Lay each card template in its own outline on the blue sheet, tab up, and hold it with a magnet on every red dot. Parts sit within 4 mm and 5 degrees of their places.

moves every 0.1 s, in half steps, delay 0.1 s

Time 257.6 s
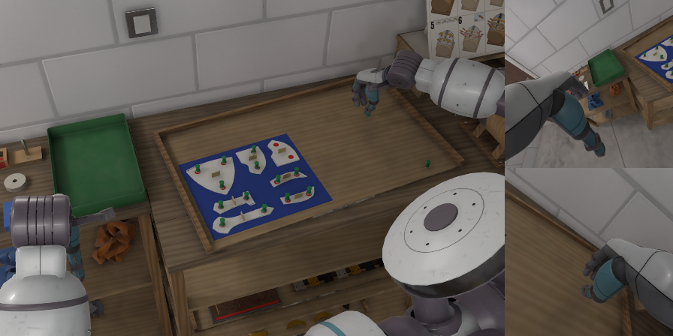C546 R595785591499600503462497593022t522537653i534579655m509580655e698727497 L413728411501600500545500411119t521514652i530370654m506370654e433745300

R530528530
R510524513
R502516501
hold
hold
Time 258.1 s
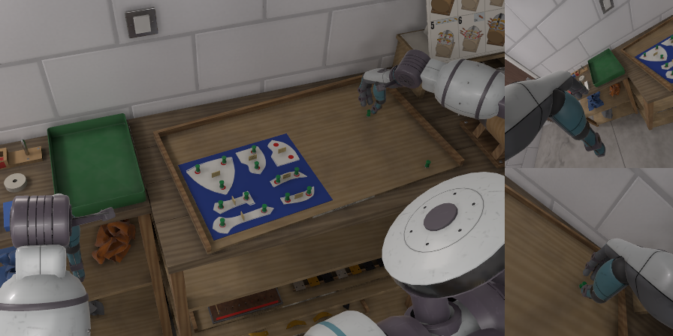C546 R601791596499600503461497592022t522537653i534579655m509580655e699731496 L412728411501600500545500411119t521514652i530370654m506370654e433745300

hold
R498508499t500502500i500497500m500498500
R498516499t500505500i500494500m500494500
R500522500i500493500
R500520500t500504500i500493499m500494499
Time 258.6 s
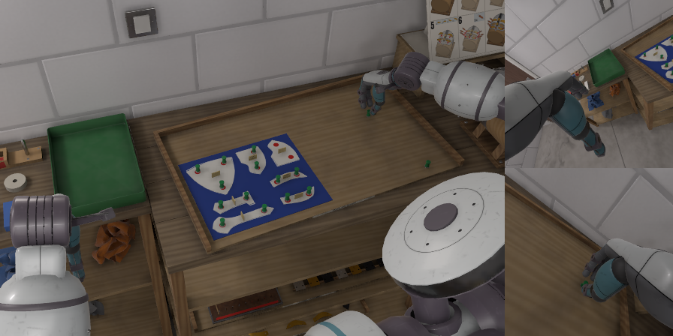C546 R601793596499600503461497592015t522540653i534575655m509576655e699731496 L412728411501600500545500411119t521514652i530370654m506370654e433745300

R501516498t500504500i500493499m500494499
R500510500t500504500i500494500m500495500
R500504500t500504500i500495500m500496500
Rt499500500i499500500m500501500
Rt500501499m500500499
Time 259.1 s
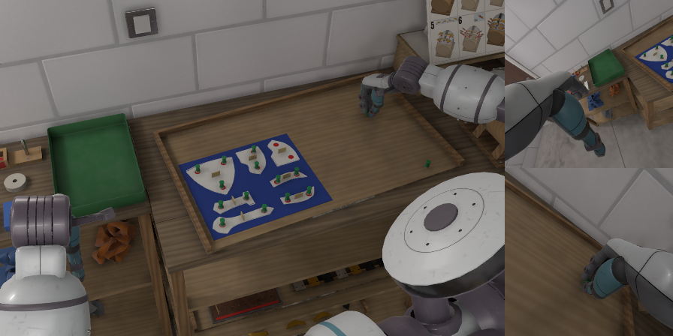C546 R601795596499600503461497592004t522544654i534567655m509569655e699733497 L412728411501600500545500411119t521514652i530370654m506370654e433745300

hold
hold
hold
R500478500e501486498
R494456498e498478499
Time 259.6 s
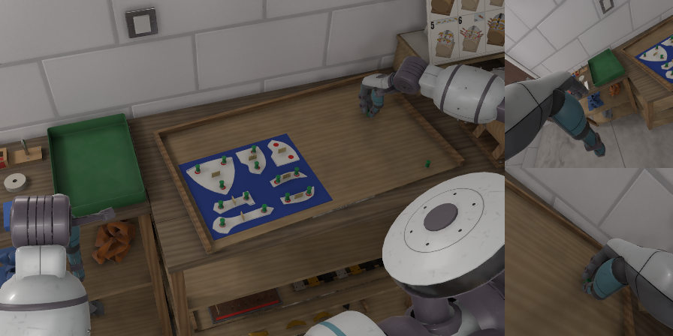C546 R601795596499600503461497592005t522544653i533569655m509570654e699733497 L412728411501600500545500411119t521514652i530370654m506370654e433745300

R470436487500496500500i500499499e492476501
R443438472500490500500e477476510
R422458464500478500500e472484514
R413482462500470500500e467492517
R412498461500464500500e463496519
